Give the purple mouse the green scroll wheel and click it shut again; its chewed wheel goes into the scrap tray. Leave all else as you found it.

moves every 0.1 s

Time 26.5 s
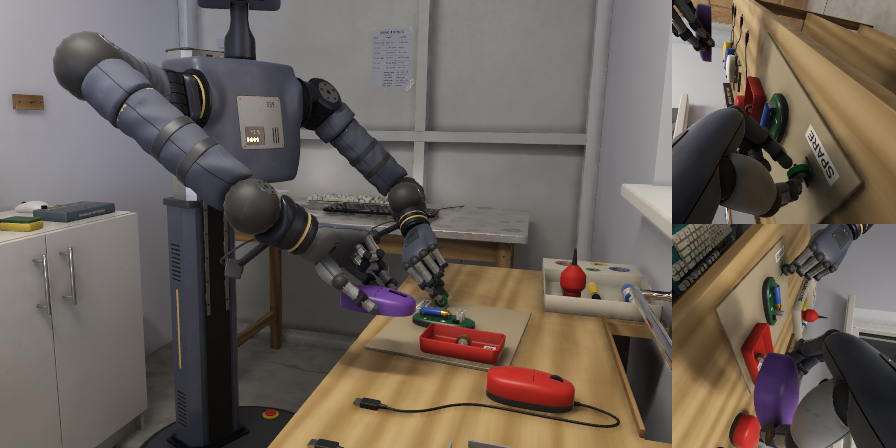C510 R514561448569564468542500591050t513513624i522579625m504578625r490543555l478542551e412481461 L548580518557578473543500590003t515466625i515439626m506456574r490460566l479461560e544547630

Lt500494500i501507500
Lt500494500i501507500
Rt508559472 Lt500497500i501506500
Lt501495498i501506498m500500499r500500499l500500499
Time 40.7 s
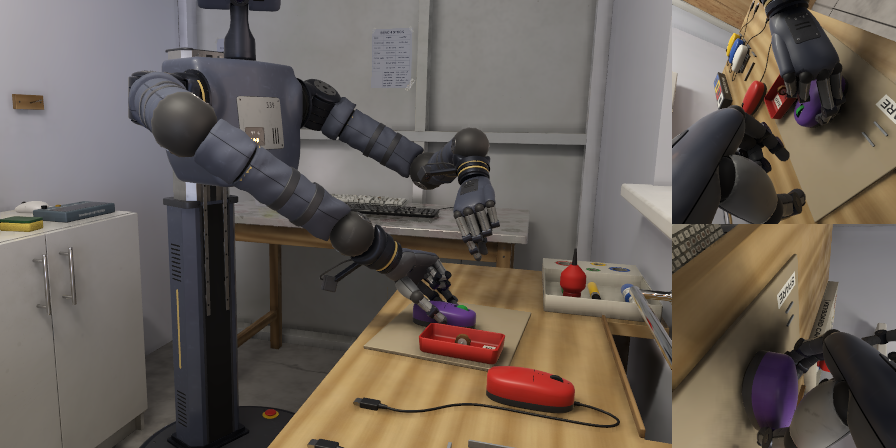C510 R546580493568565467540505592056t515510624i523581626m505580626r490543555l478542551e442501468 L565558516531594485544500590019t515477624i515429626m506456575r490460566l479461559e556530620

R500500501t500497499i500504500m499504500
Rt500491499i500510500m500511500r500499502l500500502
Rt500494500i501507500m501507500r500498506l501498505
R500499500t500497501i501505500r500498504l501497506
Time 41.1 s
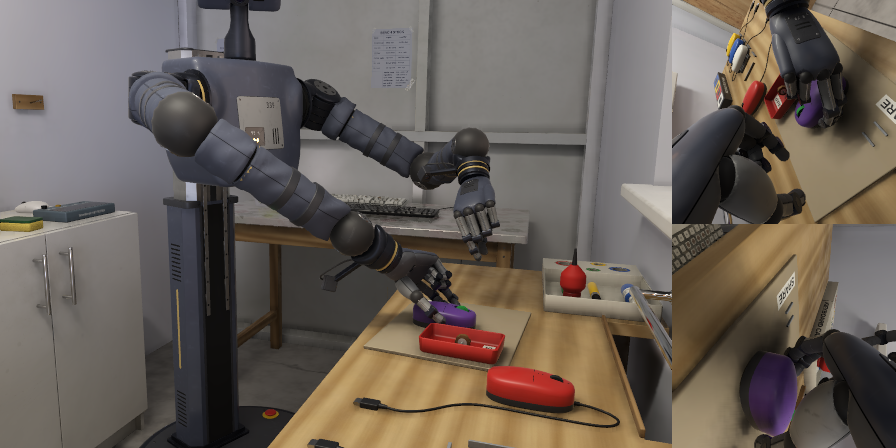C510 R546580493568565467540505592070t515503624i523589626m505588626r490542558l478542553e443501468 L565558516531594485544500590019t515477624i515429626m506456575r490460566l479461559e556530620

R498493501t500497501i501506500m501505500r500499507l500498503
R494484503i500504500l500500502
R488475501t500492500i500509500m500510500r500500504l500500502
R483470498r500500502
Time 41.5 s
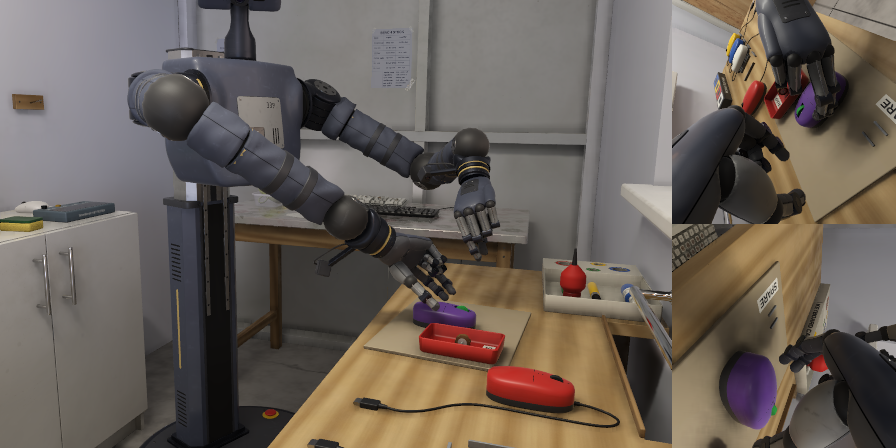C510 R542572493568565467540505592084t515497625i524597626m506596626r490541565l478540557e440495467 L565558516531594485544500590019t515477624i515429626m506456575r490460566l479461559e556530620

R477470492r500500502l500500502
R472472485
R471474483l501500501
R473477484
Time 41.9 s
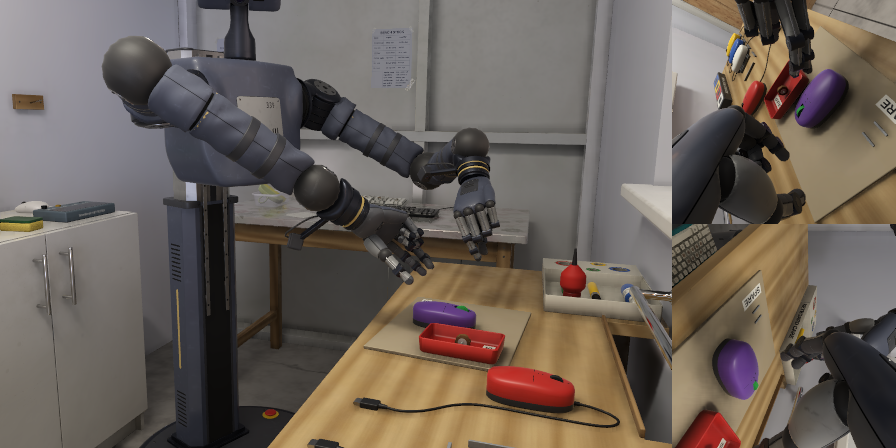C510 R530560487568565467540505592090t514494624i524599626m506599626r490541566l479540559e428482463 L565558516531594485544500590019t515477624i515429626m506456575r490460566l479461559e556530620

R479482487
R486488492l500499501
R493494496
hold
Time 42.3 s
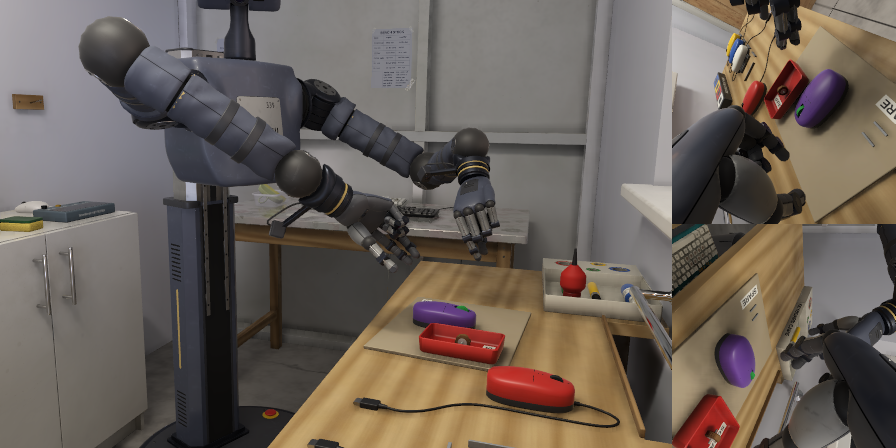C510 R525555484568565467540505592090t514494624i524599626m506599626r490541566l479539560e421476463 L565558516531594485544500590019t515477624i515429626m506456575r490460566l479461559e556530620

R500500499
hold
hold
hold
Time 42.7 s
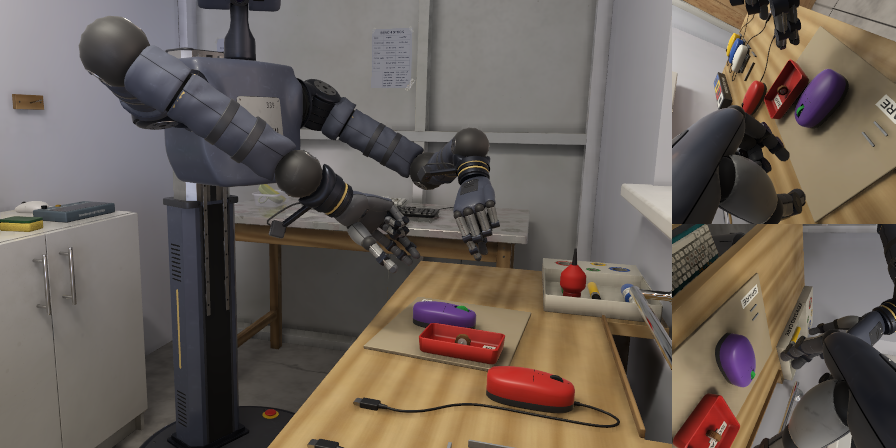C510 R525555484568565467540505592090t514494624i524599626m506599626r490541566l479539560e421476463 L565558516531594485544500590019t515477624i515429626m506456575r490460566l479461559e556530620

hold
hold
hold
hold
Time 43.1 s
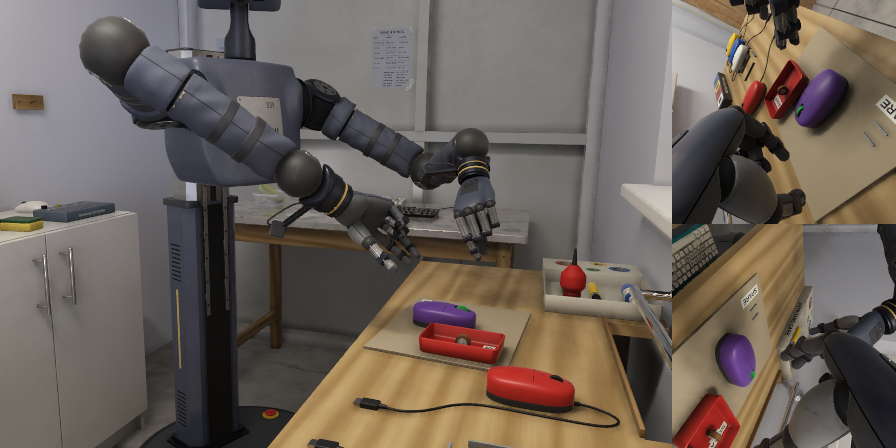C510 R525555484568565467540505592090t514494624i524599626m506599626r490541566l479539560e421476463 L565558516531594485544500590019t515477624i515429626m506456575r490460566l479461559e556530620

done
